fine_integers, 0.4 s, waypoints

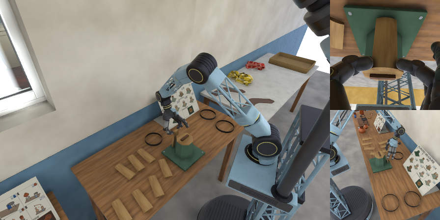R 606 -70 162, -44 13 -89, -28 -96 0, 41, tips 0 -34 159, 30 95 177, 0 31 161, -30 95 176. Base. Camera 166 912 1130, 38 -71 -59, -88 -48 2
60565,-7023,16190,-29542,4239,7252,4117,0,-3381,15872,3034,9495,17650,0,3066,16062,-3034,9451,17604,0,0,0

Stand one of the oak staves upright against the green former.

59994,-6709,16111,-29282,4151,7868,2643,0,-2676,15568,3034,9457,17667,0,1877,15566,-3034,9509,17576,-1,0,-1
